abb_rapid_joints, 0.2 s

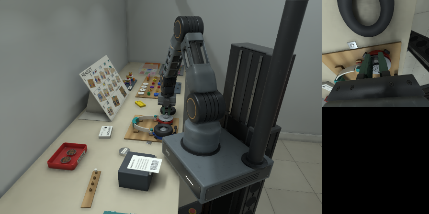R joints 96 31 119 0 30 -155, 16 -388 43, 0 0 -100, -85 52 0, 18. Torso joints 503. Base. Camera 531 601 621, -39 -81 -44, -91 42 3
MoveAbsJ [96.4,31.4,119.2,0.1,29.6,-155.2], vmax, fine, tool0;
g_MoveTo 17.7;
Set_torso [502.7];
Set_base [0.0,0.0,0.0];

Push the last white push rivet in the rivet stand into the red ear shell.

MoveAbsJ [94.0,26.8,122.1,0.0,31.3,-155.3], vmax, fine, tool0;
